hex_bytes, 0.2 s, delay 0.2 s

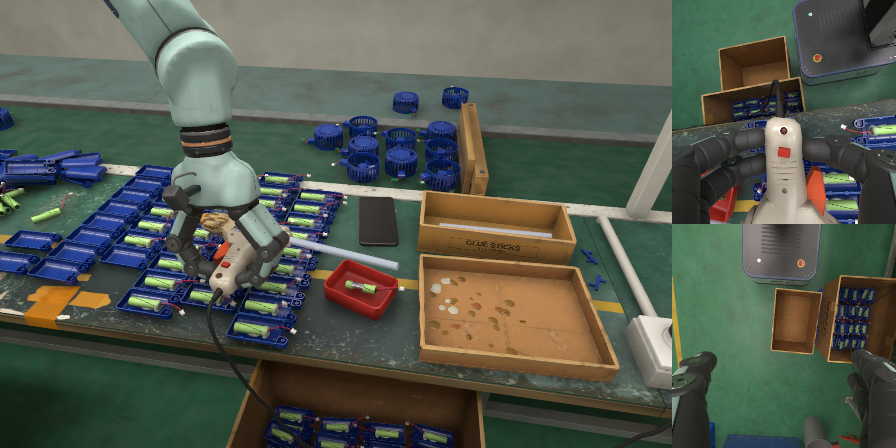R -26 271 -26, 0 100 0, 17 0 98, 152, tips 0 -92 177, 15 90 178, -15 90 178. L -148 431 441, 6 96 -28, -96 13 25, 33, tips 0 28 158, 15 -27 159, -15 -27 160. Camera 528, -1 61 79, 100 1 0

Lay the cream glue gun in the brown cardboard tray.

8008008008008008000008008008008008008008008008007925CA84282A7D777FE25800800800800800800800800800
